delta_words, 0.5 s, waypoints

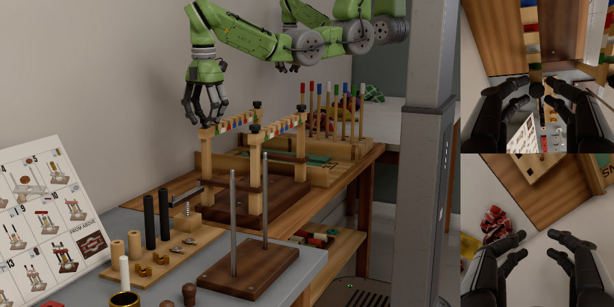R 234 264 2264, -3 100 -2, -90 -3 -44, 33, tips 18 -25 146, 18 25 147, -18 24 146, -18 -25 147. L -67 278 1355, 0 100 1, 81 1 -59, 25, tips 18 21 147, 18 -20 147, -18 -20 147, -18 20 147. Base. Camera 1301, 0 26 96, 100 2 0

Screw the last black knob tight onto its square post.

R right 0 tipaway 0 close 1t500499500i500500500m500499501r500501500 L right 0 ccw 59 tipright 1 close 15t500491498i500511497m500511497r500489497
